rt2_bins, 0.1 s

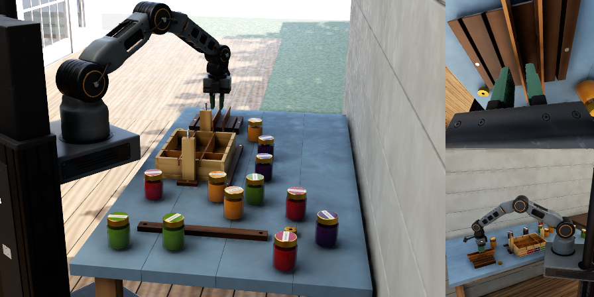R 636 27 885, 0 0 -100, 59 -81 0, 20. Base. Camera -872 -1470 1492, 67 65 -34, 70 -72 1

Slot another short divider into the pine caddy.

0 128 128 125 128 128 128 200 128 128 128
